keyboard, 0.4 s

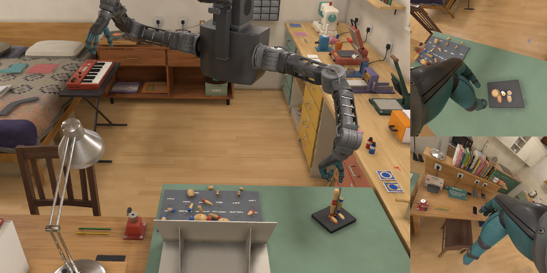R -482 576 1739, 0 100 0, -52 0 -85, 96, tips 15 -12 123, 21 106 124, 4 106 125, -13 107 122. L 515 944 1214, 34 93 -14, 74 -36 -56, 18, tips 15 -23 125, 15 -70 125, 6 -43 74, -10 -40 66. Base. Camera 1186, 0 52 85, 100 0 0

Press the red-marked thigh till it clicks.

L> a3 r1 w3 k1 e17 x1
